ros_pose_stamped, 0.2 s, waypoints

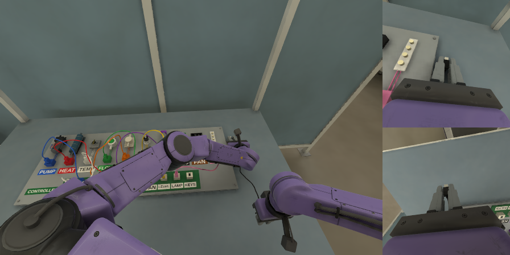R 363 -100 97, 0 0 -100, -55 84 0, 15. L 700 96 18, 75 44 -49, 51 -86 0, 15. Base. Camera 121 35 694, 61 30 -73, 45 -89 0
right_pose: {position: {x: 0.3631, y: -0.0998, z: 0.0971}, orientation: {x: 0.286, y: -0.958, z: 0.002, w: 0.001}}
right_gripper: {position: 0.0148}
left_pose: {position: {x: 0.7001, y: 0.0956, z: 0.0182}, orientation: {x: -0.834, y: -0.227, z: -0.485, w: 0.132}}
left_gripper: {position: 0.0148}
base: {forward: 0.0000, left: 0.0000, turn_left: 0.000}

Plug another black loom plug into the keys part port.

right_pose: {position: {x: 0.3632, y: -0.0999, z: 0.1229}, orientation: {x: 0.286, y: -0.958, z: 0.002, w: 0.001}}
right_gripper: {position: 0.0000}
left_pose: {position: {x: 0.6950, y: 0.0941, z: 0.0351}, orientation: {x: -0.860, y: -0.234, z: -0.437, w: 0.119}}
left_gripper: {position: 0.0000}
